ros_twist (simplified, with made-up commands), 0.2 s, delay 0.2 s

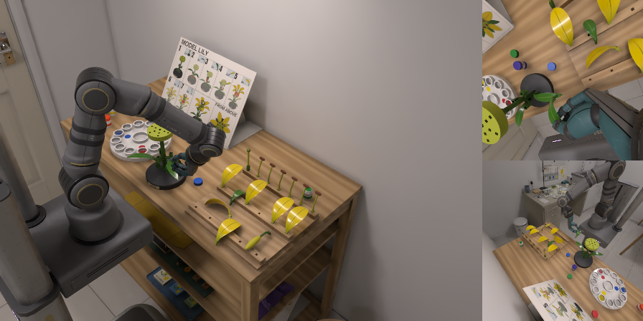R 327 -15 175, -24 94 -24, 12 -21 -97, 0, tips 13 34 103, 17 47 104, 3 44 99. Base. Camera -244 -874 1022, 54 54 -64, 71 -70 0

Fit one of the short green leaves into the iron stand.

twist: {linear: {x: -0.019, y: 0.029, z: -0.014}, angular: {x: 0.12, y: 0.00, z: -0.07}}
gripper: {position: 0.000}
thumb: {thumb_x: 0.000, thumb_y: 0.000, thumb_z: 0.000}
index: {index_x: 0.000, index_y: 0.000, index_z: 0.000}
middle: {middle_x: 0.000, middle_y: 0.000, middle_z: 0.000}
cmd_vel: {linear: {x: 0.000, y: 0.000}, angular: {z: 0.00}}
